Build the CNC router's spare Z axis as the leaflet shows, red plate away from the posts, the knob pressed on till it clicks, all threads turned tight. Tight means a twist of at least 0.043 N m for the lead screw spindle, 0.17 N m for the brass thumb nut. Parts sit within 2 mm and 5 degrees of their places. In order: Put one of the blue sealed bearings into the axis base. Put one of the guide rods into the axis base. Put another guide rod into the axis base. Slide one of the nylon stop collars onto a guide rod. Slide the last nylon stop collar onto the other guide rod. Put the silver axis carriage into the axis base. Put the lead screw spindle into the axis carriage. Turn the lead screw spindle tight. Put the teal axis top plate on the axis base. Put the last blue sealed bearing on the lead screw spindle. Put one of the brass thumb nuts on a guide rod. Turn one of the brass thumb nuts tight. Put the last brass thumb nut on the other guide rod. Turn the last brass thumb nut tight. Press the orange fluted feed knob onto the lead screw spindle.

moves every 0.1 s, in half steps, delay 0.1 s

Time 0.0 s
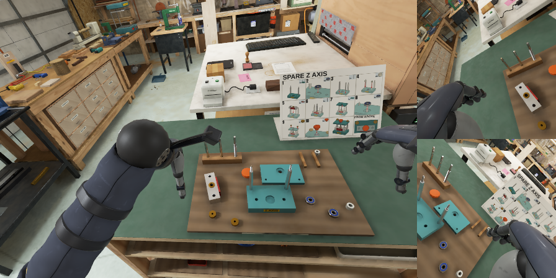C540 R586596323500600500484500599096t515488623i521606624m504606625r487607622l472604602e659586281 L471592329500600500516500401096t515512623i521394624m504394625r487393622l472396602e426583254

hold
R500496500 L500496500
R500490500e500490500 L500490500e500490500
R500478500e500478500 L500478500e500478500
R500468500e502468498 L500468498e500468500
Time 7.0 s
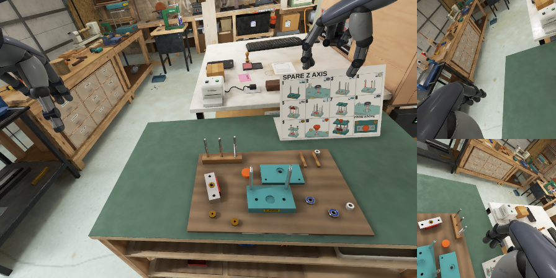C540 R561545344501600500430500572063t515507624i524587626m506585625r490540566l479539560e653527307 L430537327500600500543500410096t515512623i521394624m504394625r487393622l472396602e407528241

R536596483499488502500t500512500i500496500m500496499r500500499l500500499
R513610492t500501500i500498500m500499500r500501500l501500500
R503614499t500510499i499494499m500494499r500501499l500500499
R499616502t500496500i500499500m500501501r500500501l500500501
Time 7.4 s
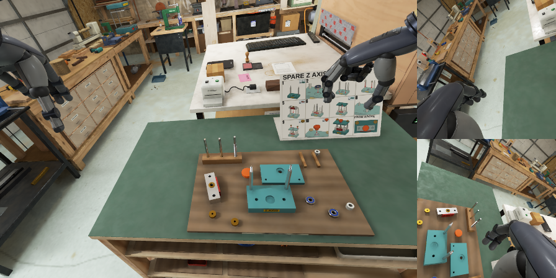C540 R568565340500600500424500565054t515514624i524583626m506583625r490540566l479539559e660520293 L430537326500600500543500410096t515512623i521394624m504394625r487393622l472396602e407528241

R502616501i500501500m500501500
R503614499
R501614498m500501500
R498614499r500500499l500500499
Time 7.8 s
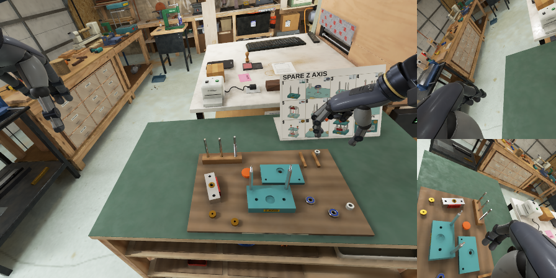C540 R568591341500600500424500565057t515511624i524583625m506583625r490540567l479539560e659524297 L430537326500600500543500410096t515512623i521394624m504394625r487393622l472396602e407528241

R498614499
R500614500
R502614501
R502614501
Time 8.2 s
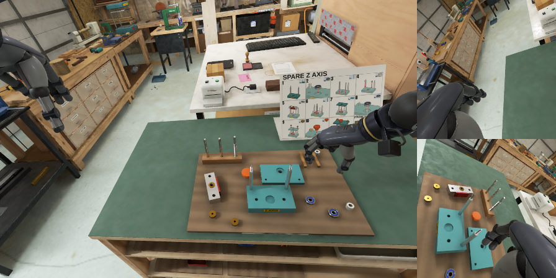C540 R568616340500600499424500565058t515511624i524583625m506583625r490540566l478539559e655535301 L429537327500600500543500410096t515512623i521394624m504394625r487393622l472396602e407528241

R501610498e477558517
R501596498
R499578502
R500560500
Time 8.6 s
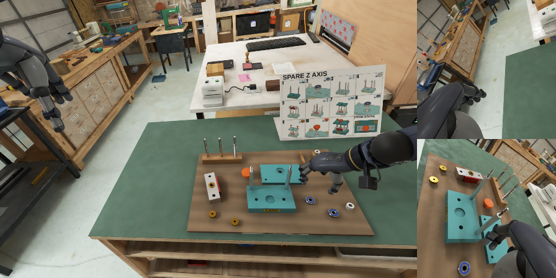C540 R568638340500600500424500565058t515511624i524583625m506583625r490540566l478539559e651547304 L430537327500600500543500410096t515512623i521394624m504394625r487393622l472396602e407528241

R498538499
R500518500
hold
hold
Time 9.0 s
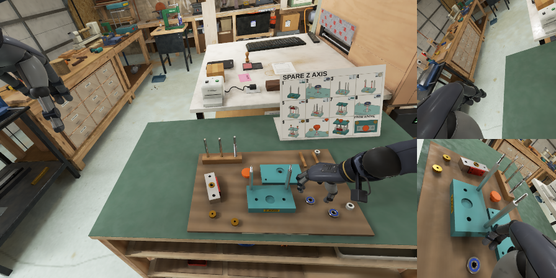C540 R568645340500600500424500565058t515511624i524583625m506583625r490540566l478539559e649551304 L430537326500600500543500410096t515512623i521394624m504394625r487393622l472396602e407528241

hold
R499512502t500505500i500495500m500495500
R499524504
R497528503t500505500i500495500m500495500
